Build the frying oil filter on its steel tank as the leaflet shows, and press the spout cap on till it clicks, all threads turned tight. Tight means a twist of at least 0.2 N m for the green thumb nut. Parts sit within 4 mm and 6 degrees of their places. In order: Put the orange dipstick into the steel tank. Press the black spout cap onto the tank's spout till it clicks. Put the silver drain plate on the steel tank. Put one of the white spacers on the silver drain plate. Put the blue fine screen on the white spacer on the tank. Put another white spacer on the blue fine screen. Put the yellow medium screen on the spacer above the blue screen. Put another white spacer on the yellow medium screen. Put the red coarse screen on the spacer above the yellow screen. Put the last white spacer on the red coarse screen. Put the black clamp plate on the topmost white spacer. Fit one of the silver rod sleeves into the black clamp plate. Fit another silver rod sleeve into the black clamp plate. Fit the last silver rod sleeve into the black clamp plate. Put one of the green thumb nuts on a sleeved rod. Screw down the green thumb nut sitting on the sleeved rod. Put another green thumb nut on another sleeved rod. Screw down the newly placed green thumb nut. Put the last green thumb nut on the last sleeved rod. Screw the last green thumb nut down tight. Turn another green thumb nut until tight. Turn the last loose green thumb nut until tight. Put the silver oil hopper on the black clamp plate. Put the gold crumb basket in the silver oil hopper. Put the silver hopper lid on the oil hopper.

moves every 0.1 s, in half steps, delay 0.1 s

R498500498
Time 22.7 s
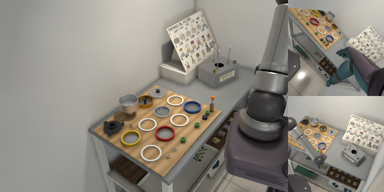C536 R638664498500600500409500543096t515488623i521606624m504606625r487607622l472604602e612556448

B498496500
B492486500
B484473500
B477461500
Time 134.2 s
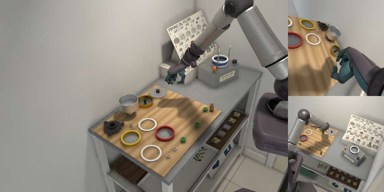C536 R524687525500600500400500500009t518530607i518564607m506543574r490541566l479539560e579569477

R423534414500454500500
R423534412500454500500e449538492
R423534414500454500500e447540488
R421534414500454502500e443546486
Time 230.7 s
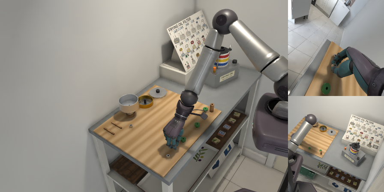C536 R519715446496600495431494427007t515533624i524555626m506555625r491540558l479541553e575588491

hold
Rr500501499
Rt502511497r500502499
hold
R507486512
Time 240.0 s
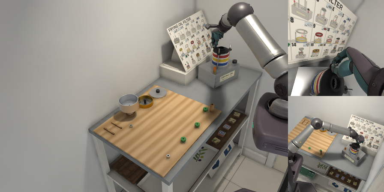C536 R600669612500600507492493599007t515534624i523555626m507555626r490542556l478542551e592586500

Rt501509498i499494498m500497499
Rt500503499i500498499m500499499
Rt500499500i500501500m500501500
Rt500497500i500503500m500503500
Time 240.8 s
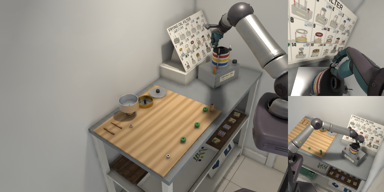C536 R600669612500600507492493599027t515525624i524567625m507567625r490542559l478540554e592586500

hold
Rr500501503l501499504
Rr500500502
Rr500500502
Rl500500501
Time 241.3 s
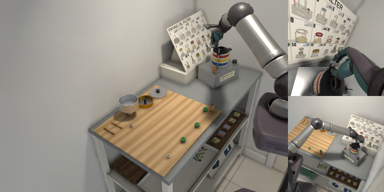C536 R600669612500600507492493599026t515526624i524567626m507568625r490541566l479539559e592586500

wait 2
R502466496t500497500i500503500m500503500
R497436492
R481418467i500503500
R461428437e465442439
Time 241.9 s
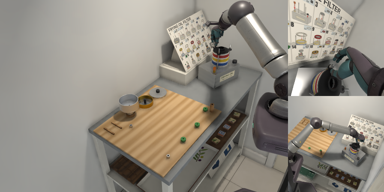C536 R599663611500600507492493599031t515524624i524570626m507570625r490541566l479539560e592584499

R443462410500498500500e458438425
R432494395500494500500e460440421
R429520387498492500500
R429532387498490500500
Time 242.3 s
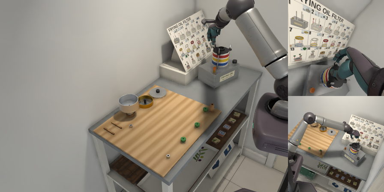C536 R588658594500600507490493599032t515523624i524571626m507571625r490541566l479539560e585571484

R429538387498490500500
R429538387500490500500
R427540385500490500500
R429540385500488500500
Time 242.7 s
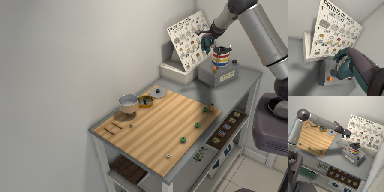C536 R576664577499600507484493599032t515523624i524571626m507570625r490541566l479539560e583565475

R431540385498488500500
R433540387498488500500
R433540387498490500500
R435540385500490500500
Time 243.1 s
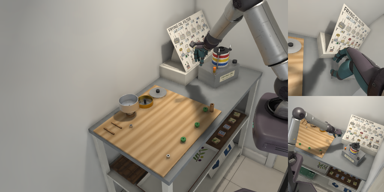C536 R564671558499600507478493597032t515523624i524571626m507570625r490541566l479539560e584559467

R437540383500490500500
R439538382500488500500
R441540382498488500500
R441540382498488500500
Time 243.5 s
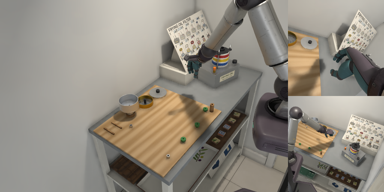C536 R553678538499600507472493596032t515523624i524571626m507571625r490541566l479539560e585557462

R443540382498488500500e480502479
R443540380500490500500e476506480
R445540380500490500500e470510478
R447540380500490500500
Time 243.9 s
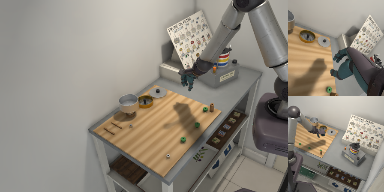C536 R542685518498600506466493594032t515523624i524571626m507571625r490541566l479539560e582557459

R450540377498488500500
R452540377498488500500
R452540377500488500500
R454540377500490500500
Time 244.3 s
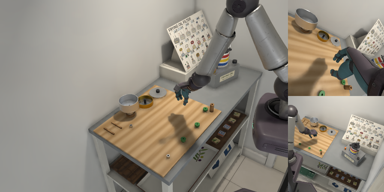C536 R533692497498600506459494591032t515523624i524571626m507571625r490541566l479539560e575559454

R454540377500490500500
R456540375498490500500
R458540377498488500500
R458540375500488500500
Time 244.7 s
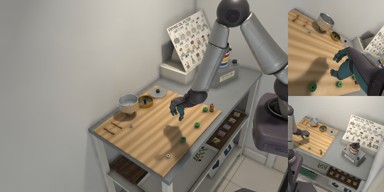C536 R523700473498600505453494588032t515523624i524571626m507571625r490541566l479539560e564565445

R458538377500490502500
R458538375500490502500
R460538377
R460538379498494500500
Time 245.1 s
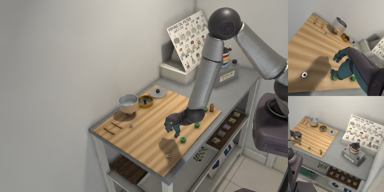C536 R516706454497600506448493585032t515523624i524571626m507571625r490541566l479539560e558570438

R466534394
R473526416
R486516449500498500500
R494506476
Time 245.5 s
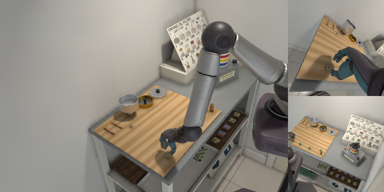C536 R510712436497600505447494584032t515523624i524571626m507570625r490541566l479539560e551578428

hold
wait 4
R502500504
R502500506
hold
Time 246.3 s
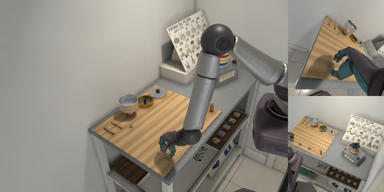C536 R510712435497600505446494584032t515523624i524571626m507571625r490541566l479539560e550579427

hold
hold
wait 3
R504514500
R504528500
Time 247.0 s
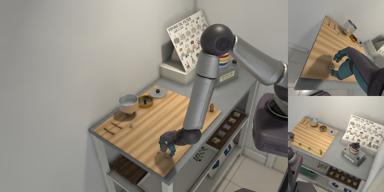C536 R510712435497600505446494584032t515523624i524571626m507571625r490541566l479539560e550579427

R504534500
R504530502
R504522502
R502516502
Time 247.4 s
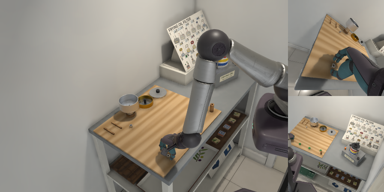C536 R510717435497600505446494584032t515523624i524571626m507571625r490541566l479539560e548583427

hold
R502504502
hold
Rt500505500i500494500m500495500
